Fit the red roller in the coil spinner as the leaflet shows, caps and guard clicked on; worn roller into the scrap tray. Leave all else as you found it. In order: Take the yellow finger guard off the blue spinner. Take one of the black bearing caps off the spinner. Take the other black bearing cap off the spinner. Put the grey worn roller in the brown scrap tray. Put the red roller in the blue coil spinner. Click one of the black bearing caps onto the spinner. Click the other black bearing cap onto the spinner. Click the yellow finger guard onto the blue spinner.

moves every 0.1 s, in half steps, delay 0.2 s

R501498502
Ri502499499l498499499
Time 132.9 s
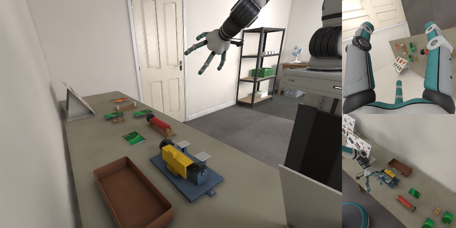C522 R539509446468550581422534448158t500410647i585472647m553573647r447573647l415472647e638416413

Ri510497495l490497495
Ri519494489l481494489
Ri518494489l482494489
Ri516495489l484495489
Ri512496490l488496490
hold
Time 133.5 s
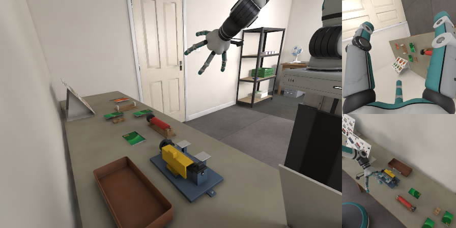C522 R539509446468550581422534448158t500410647i604466636m553573647r447573647l396466636e638416413

Ri505499496l495499496
hold
R506506500497500497500t500504500i501500500m498497500r502497500l499500500
R513514497493502494500t500507500m496494500r504494500
R521526491486502490500t500510500m494492500r506492500
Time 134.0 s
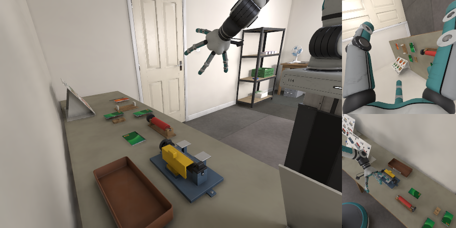C522 R540509445468551580422535448158t500411647i613464629m552572647r448572647l387464629e638416414

R531538485479502484500t500511500m494491500r506491500
R536544478474502481500t500509500m494491500r506491500
R538548470470502480500t500507500m494491500r506491500
R538548464468500480500t500505500m493491500r507491500
R537546458468500481500t500505500m493491500r507491500
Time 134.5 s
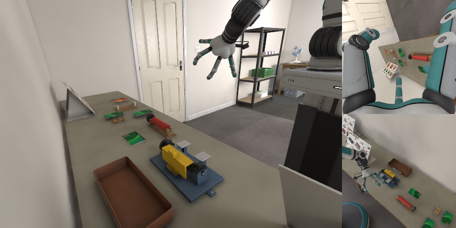C522 R548520439478569569426535442131t500426647i613464629m543559647r457559647l387464629e640415414

R536542454465500485500t500506500m493491500r507491500
R533538451464498487500t500507500m493491500r507491500
R528534447464498489500t500508500m493491500r507491500
R523530442463498491500t500508500m493491500r507491500
R520524439460498494500t500509500m493491500r507490500
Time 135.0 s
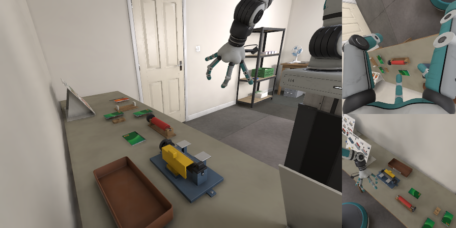C522 R557532425489589544431525432103t500435647i613464629m533546647r467546647l387464629e643415415

R516518438459498498500t500509500m493490500r507490500
R510512436461498500500t500509500m493490500r507490500
R504506435462498503500t500509500m493490500r507490500
R500500436463500507500t500510500m493490500r507490500
R495496439463500509500t500511500m493490500r507490500
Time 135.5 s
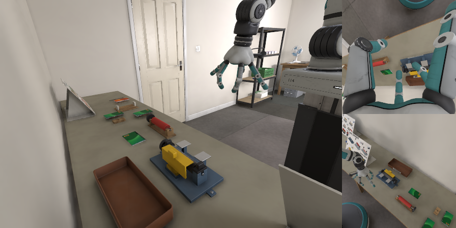C522 R560537408490599514433503426074t500447647i613464629m524534647r476533647l387464629e646414416

R488490441462500511500t500511499m493490499r507490499
R481484444463502515500t500511499m496495499r504495499
R475478450466506518500t500511500m496495500r504495500
R472472456468508521500t500512500m498497500r502497500
R468466465471510524500t500511500
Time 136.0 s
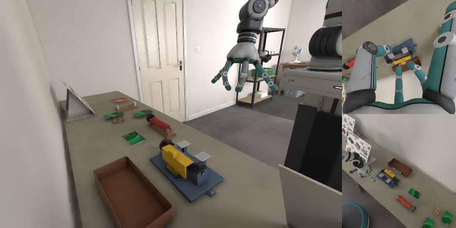C522 R556535389477595479433469432042t500465646i613464629m515521647r485521647l387464629e650414417

R463464474473512524500t500505498m496495498r504495498
R463464484478514523500t500515492i497501502m491487492r509487492l503501502
R464466495482516522500t500502500i500499500m501500500r500501500l500499500
R470472503487516519500t500504499i500499500m498497499r502497499l500499500
R480480505491512512500t500510496i496501503m495493496r505494496l504501503
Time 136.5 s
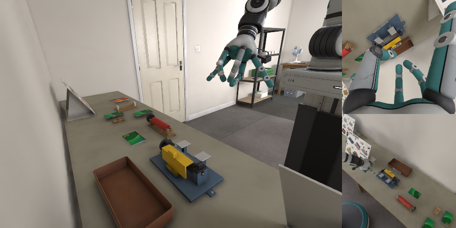C522 R545525382454581464436442450015t500482642i611464631m509512643r492512643l389464631e655413417

R490488506496506507500t500497502i501500499m503504502r497504502l499500499
Rm504506503
Rt500491505i504499496l496499496
Ri504499496l496499496
hold
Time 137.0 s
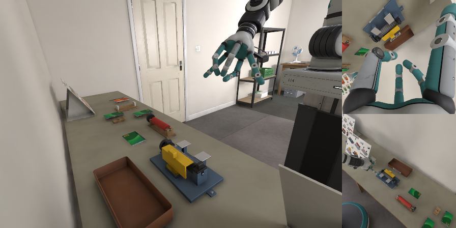C522 R542523383447577464437436456025t500479645i610464632m512516645r489516645l390464632e656413418

hold
hold
R501496502
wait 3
B504497500
B515490500
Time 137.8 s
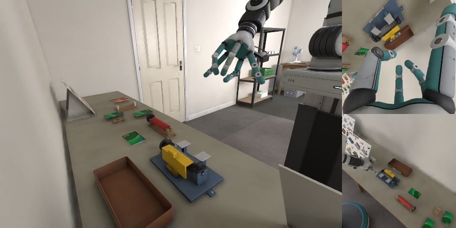C522 R542522383447577463437436456029t500477646i609465632m513518647r487518646l391465632e656413418

B526483500
R490504506 B531480500
B527483500
B515490500
hold
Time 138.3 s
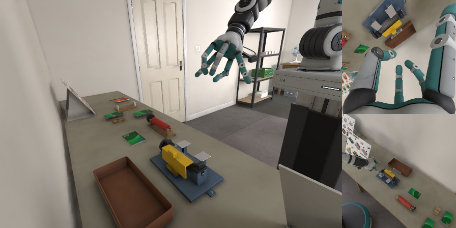C522 R529523387447577463437436456029t500477646i609465632m513518647r487518646l391465632e642413422

hold
hold
hold
hold
hold
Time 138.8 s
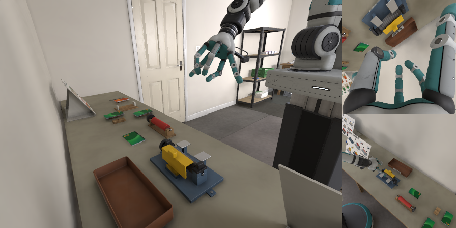C522 R528522388447577463437436456029t500477646i609465632m513518647r487518646l391465632e642413423

hold
hold
R501500502
R501508502e500508500
R500520502e500522500
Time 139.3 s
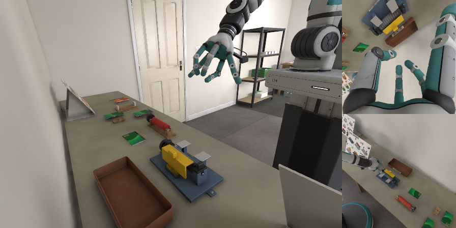C522 R527522388447577463437436456029t500477646i609465632m513518647r487518646l391465632e641413423

R500532502e500536500
R501542502e498542500
R501552502e492542498
R501548502e494542499
R500542502e498542500
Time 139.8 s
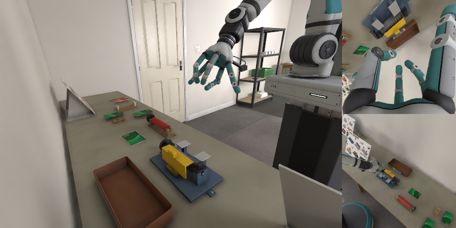C522 R527531388447577463437436456029t500477646i609465632m513518647r487518646l391465632e641420423

R501538502e502542500
R502540500e500542500
R502540500e500542500
R500542502e498542500
R500540502e500542500
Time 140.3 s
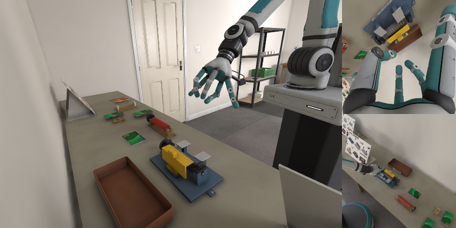C522 R528544388447577463437436456029t500477646i609465632m513518647r487518646l391465632e640434422

R501540502e502542500
R501540502e502542500
R501540502e500542500
R500536502e502540500
R500528502e508540502
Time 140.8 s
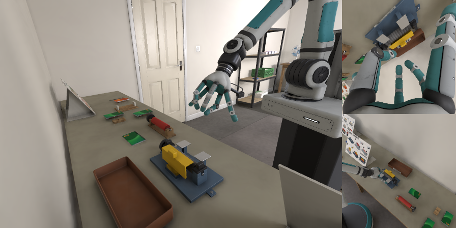C522 R527555388447577463437436456029t500477646i609465632m513518647r487518646l391465632e640443422

R501516502e508530502
hold
hold
hold
hold
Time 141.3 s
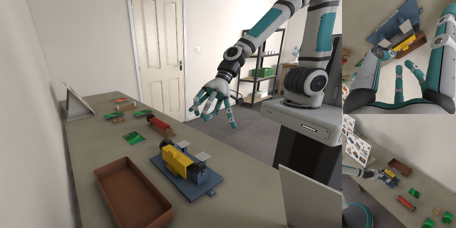C522 R527560388447577463437436456029t500477646i609465632m513518647r487518646l391465632e642451423

hold
R493504494503500497500
R483506487506500491500
R470512478510500484500
R460516471513500481500
R451520467516500477500
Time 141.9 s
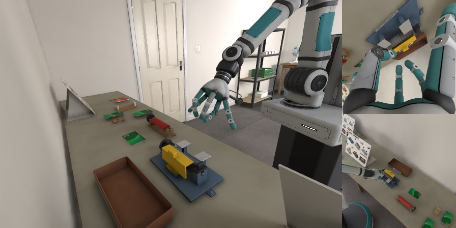C522 R526561387450579465435439454029t500477646i609465632m513518647r487518646l391465632e638451422

R445520463517500473500
R444522461519500472500
R446522462519502474500
R448524462519502474500
R448526462519500474500
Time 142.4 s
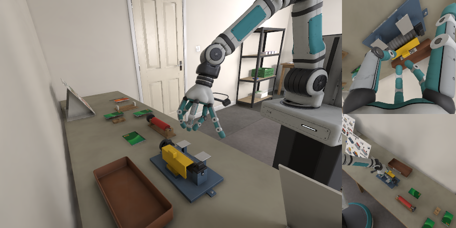C522 R511567376472594480423466446029t500477646i609465632m513518647r487518646l391465632e611458413

R447528464519500474500
R451530465517500475500
R467538477513500481500
R483542487509500488500t500501500m499499500r501499500
R495534497503500495500t500505500m497496500r502496500
